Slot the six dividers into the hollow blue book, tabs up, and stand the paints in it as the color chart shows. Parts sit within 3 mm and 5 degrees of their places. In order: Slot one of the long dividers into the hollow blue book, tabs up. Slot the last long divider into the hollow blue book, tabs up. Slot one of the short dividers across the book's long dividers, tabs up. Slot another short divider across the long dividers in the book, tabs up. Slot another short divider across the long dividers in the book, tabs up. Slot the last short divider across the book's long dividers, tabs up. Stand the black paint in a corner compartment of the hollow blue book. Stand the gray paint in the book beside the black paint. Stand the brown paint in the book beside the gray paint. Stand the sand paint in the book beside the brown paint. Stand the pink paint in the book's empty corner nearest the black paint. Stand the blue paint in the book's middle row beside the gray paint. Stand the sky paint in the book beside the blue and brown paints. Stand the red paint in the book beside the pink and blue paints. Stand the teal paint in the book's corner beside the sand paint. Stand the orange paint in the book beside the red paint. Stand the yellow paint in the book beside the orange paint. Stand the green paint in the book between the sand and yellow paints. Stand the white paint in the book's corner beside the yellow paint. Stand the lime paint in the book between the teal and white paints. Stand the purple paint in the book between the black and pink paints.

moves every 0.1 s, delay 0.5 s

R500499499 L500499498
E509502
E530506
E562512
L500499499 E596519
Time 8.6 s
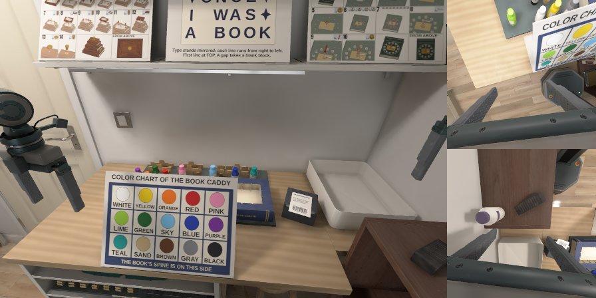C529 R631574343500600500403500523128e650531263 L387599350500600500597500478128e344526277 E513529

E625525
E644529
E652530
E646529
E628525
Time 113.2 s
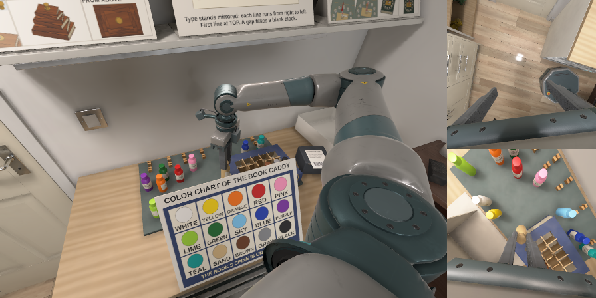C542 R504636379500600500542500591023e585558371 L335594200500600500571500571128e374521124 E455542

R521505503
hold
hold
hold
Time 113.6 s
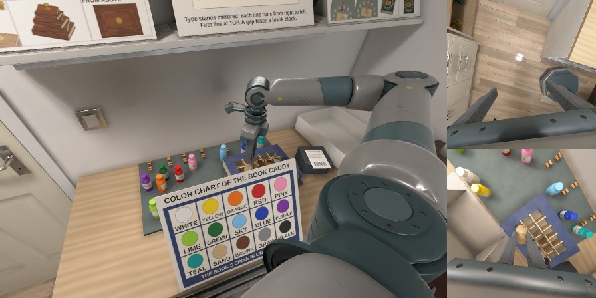C542 R526633383500600500542500591023e605556358 L335594200500600500571500571128e374521125 E455542

hold
hold
hold
R500504500
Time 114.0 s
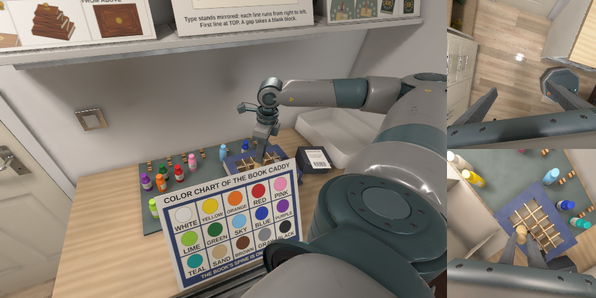C542 R533635385500600500542500591023e611555353 L334594200500600500571500571128e374521125 E455542

R500511500
R500519500
R500525500500500501500
R501527499
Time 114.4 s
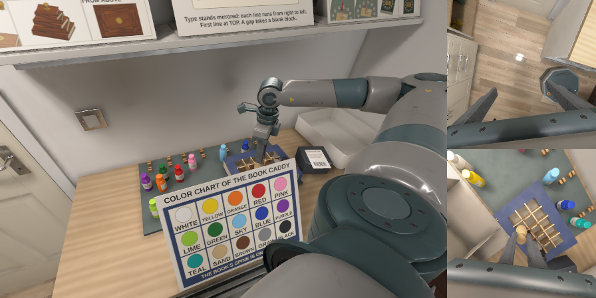C542 R533635384500600500542500591023e611555353 L334594200500600500571500571128e374521125 E455542

R501525499
R500519499
R500513499500500500517
hold
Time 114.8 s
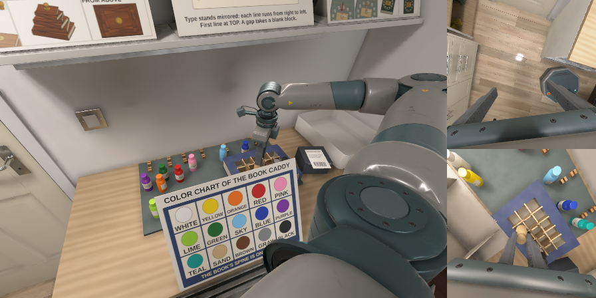C542 R533639385500600500542500591023e611555353 L335594200500600500571500571128e374521125 E455542

hold
hold
R501498499
R501490499
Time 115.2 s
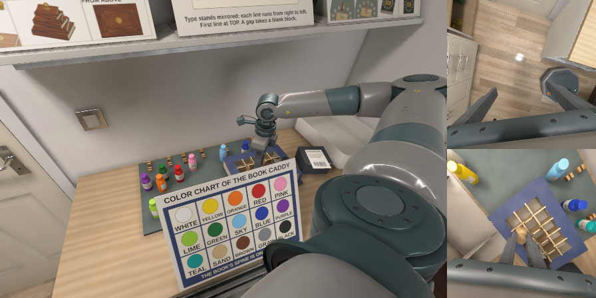C542 R533647385500600500542500591023e609556354 L334594200500600500571500571128e374521125 E455542

R499481500
R492470502
R482466505
R465472509
R452483514
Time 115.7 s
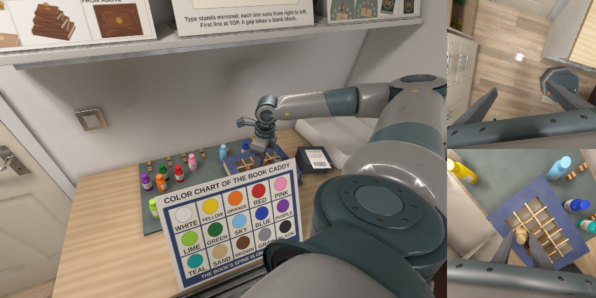C542 R533648385500600500542500591040e609557355 L335594200500600500571500571128e374521125 E455542

R442493517e449505537
R439497519e444503536
R438498518
R439499517
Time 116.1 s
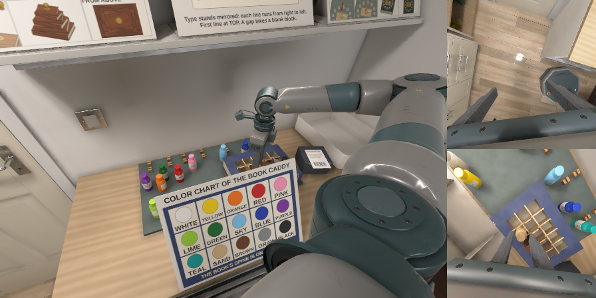C542 R531640385500600500542500591040e608556355 L334594200500600500571500571128e374521125 E455542

R439499517
R439499517
R439499518
R439499518e439501516
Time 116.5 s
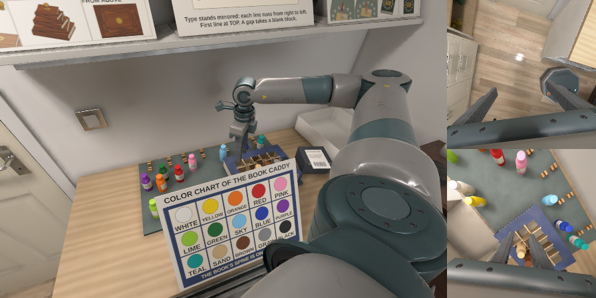C542 R513636391500600499542501591040e593558366 L334594200500600500571500571128e374521125 E455542

R441505517
R446511516
R461518511
R478520507
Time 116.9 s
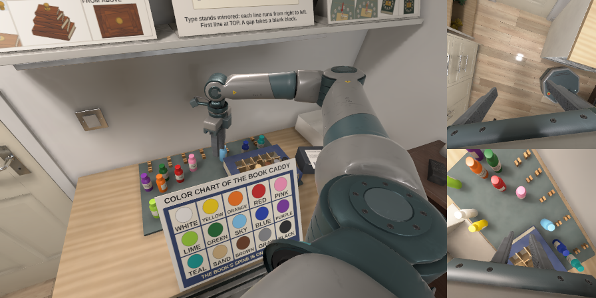C542 R492636397500600499542501591040e573559375 L335594200500600500571500571128e375521125 E455542

R492515503
R499508501
hold
hold
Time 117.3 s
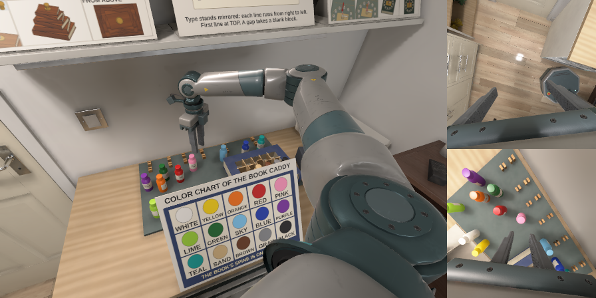C542 R471638403500600499542501591040e552561380 L335594200500600500571500571128e375521124 E455542

hold
R500506499
R500514499
R500522499
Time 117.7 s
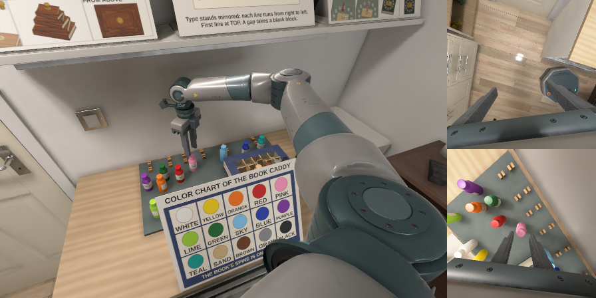C542 R465643405500600500542500591040e546563381 L335594200500600500571500571128e375521124 E455542

R501524500
R501521500
R501515500
R501508499
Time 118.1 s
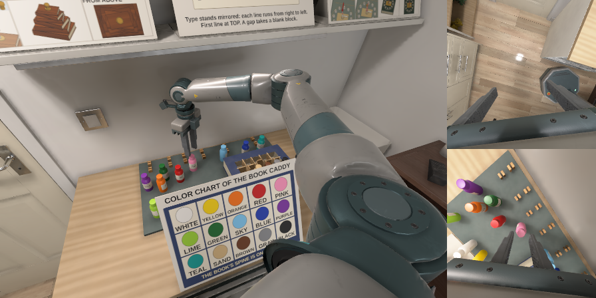C542 R465644405500600500542500591040e546564381 L335594200500600500571500571128e375521124 E455542

hold
hold
R501499500500500500460
hold
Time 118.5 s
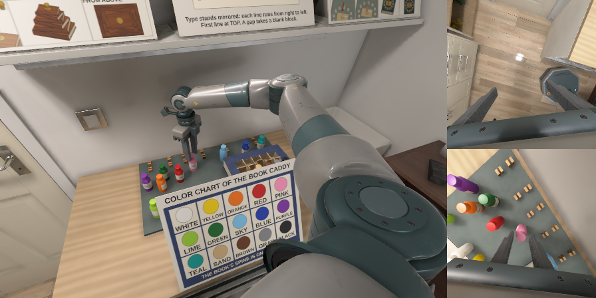C542 R465652405500600500542500591040e545567380 L335594200500600500571500571128e375521124 E455542

hold
hold
R501498499
R502489499
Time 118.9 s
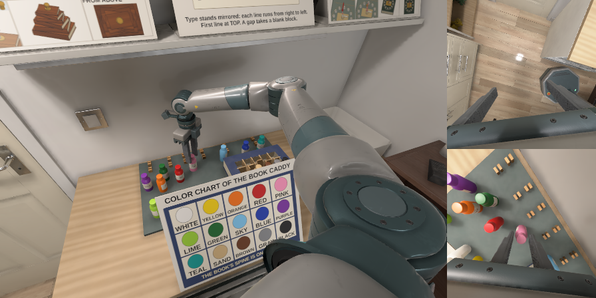C542 R465654405500600500542500591040e545568380 L335594200500600500571500571128e375521124 E455542

R505479500
R517466501
R532460503
R549463504
R559472505
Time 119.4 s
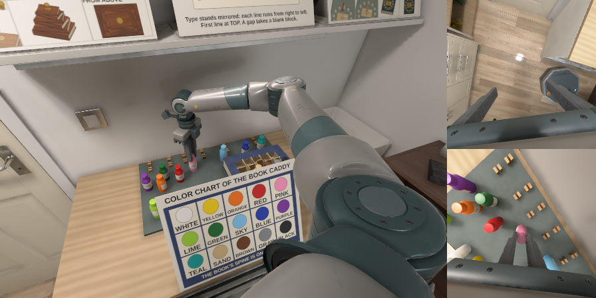C542 R465654405500600500542500591023e544568380 L335594200500600500571500571128e375521124 E455542

R566482506500500500500
R567488506
R568491507e555490483
R567492506
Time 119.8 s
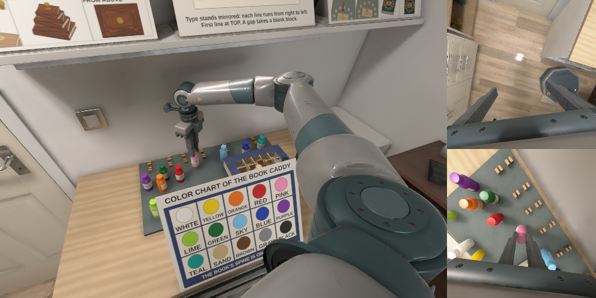C542 R469645405500600500542500591023e550564380 L335594200500600500571500571128e375521124 E455542

R567492506
R568491505
R568491506
R568491506
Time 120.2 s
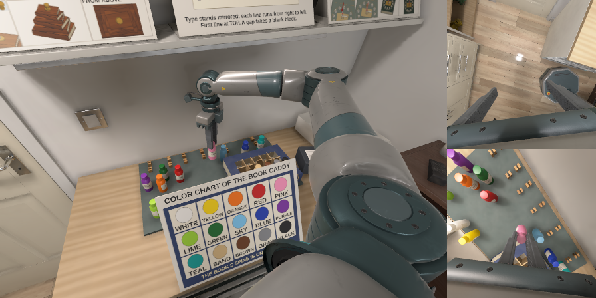C542 R490637408499600501542500591023e569560377 L335594200500600500571500571128e375521124 E455542

R567491506
R567491506
R567493506
R564497505
